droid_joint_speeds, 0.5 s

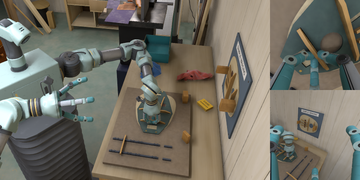R joints 82 27 -48 139 -150 72 -37, 408 69 460, 46 88 -7, 82 -46 -33, 142, tips 0 -82 147, 71 41 147, -71 41 147. L joints 76 78 -87 115 -135 101 131, 387 451 45, 2 11 -99, -56 83 8, 4, tips 0 14 147, 7 -5 145, -5 -5 146. Torso joints 392. Base. Camera 962 -255 1033, -54 54 -65, 71 71 0

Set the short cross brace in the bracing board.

[0.00, 0.00, 0.00, 0.00, 0.00, 0.00, 0.00, 0.00, 0.000, 0.000, 0.000, 0.000, 0.000, 0.000, 0.000, 0.000, 0.000, -0.01, 0.00, 0.00, 0.00, 0.00, -0.01, 0.01, 1.00, 0.000, 0.000, 0.000, -0.002, 0.002, -0.001, -0.002, 0.000, 0.002, 0.000, 0.000, 0.000, 0.000]
